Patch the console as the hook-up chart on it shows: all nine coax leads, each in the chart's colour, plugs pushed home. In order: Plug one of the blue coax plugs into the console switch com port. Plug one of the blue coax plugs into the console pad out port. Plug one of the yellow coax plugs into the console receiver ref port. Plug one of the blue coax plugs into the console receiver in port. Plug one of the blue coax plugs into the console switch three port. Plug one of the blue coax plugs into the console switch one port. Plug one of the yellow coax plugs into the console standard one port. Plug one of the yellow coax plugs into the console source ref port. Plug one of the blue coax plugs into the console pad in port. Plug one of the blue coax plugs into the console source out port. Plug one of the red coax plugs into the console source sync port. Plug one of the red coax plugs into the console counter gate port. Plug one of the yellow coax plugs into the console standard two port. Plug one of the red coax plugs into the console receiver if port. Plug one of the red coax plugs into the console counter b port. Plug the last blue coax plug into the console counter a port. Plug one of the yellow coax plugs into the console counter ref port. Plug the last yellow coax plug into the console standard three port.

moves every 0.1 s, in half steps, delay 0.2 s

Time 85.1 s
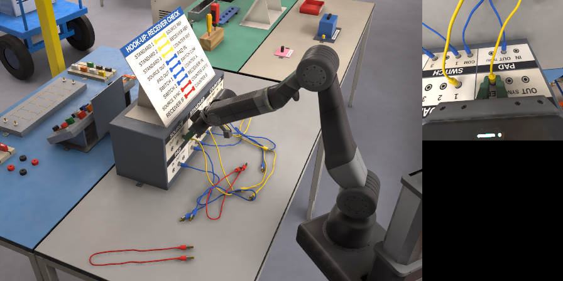C536 R478746584444579525459500409014e572645527

R503498500
hold
hold
R503498500
R503498500500500500517
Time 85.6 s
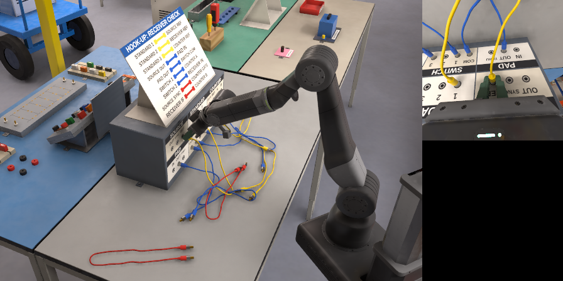C536 R477746584443578525459500409014e572645527

hold
hold
hold
hold
hold
R503496498
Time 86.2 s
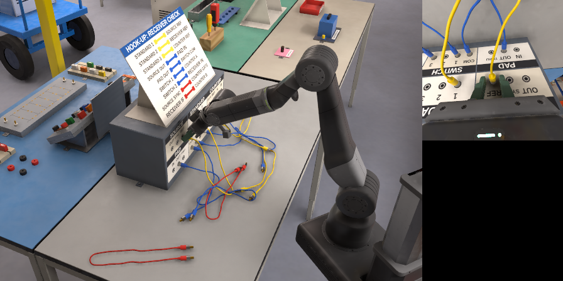C536 R477746584443578525459500409031e572645527

R508482494500498500500
R514468485499492498500
R520464463498476494500
R521468442498460487500
R517484422497444482500
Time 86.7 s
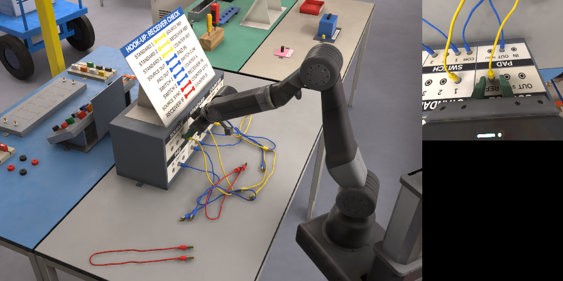C536 R479742582443579522464500407031e575643526

R514504412496434478492
R512516409499432476500
R511520407502430476500
R511528407506428478500
R512536409507428480500
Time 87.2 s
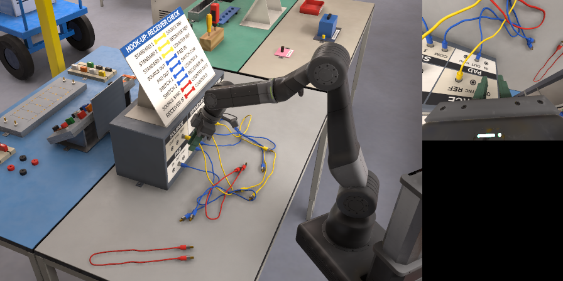C536 R483742557458590490526501403023e578642523

R513552410510432480500
R514566415512434483500
R511578422514440485500
R511586432513448488500
R509584448510460493500
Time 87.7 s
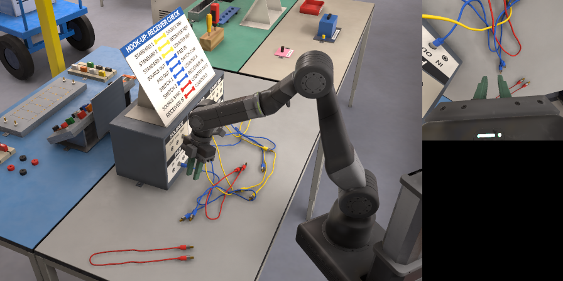C536 R485757534485597481578500437023e566647518

R508570467508472497500
R507550482504486499500
R502530493502494499500
R502512499
hold
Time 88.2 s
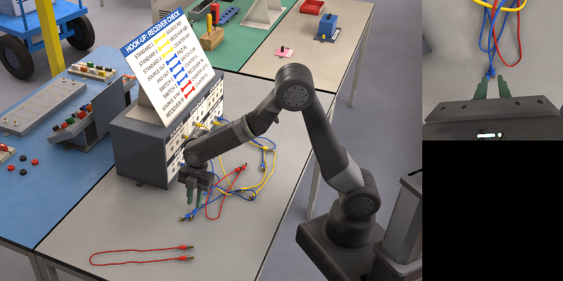C536 R487774525493599485590500457023e556652514

R503498500
hold
R502502499500500500509
R500510500
R501520502
R501526502
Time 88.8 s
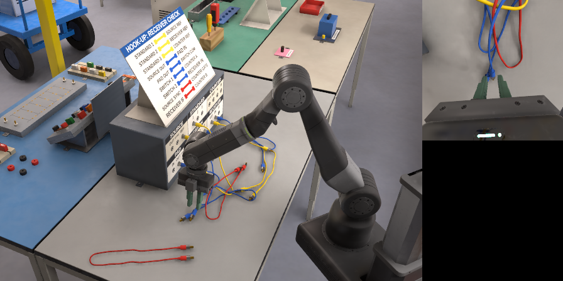C536 R486776525494599485591499458032e554653514

R503528500
R503520500
R503512500500500500469
hold
hold
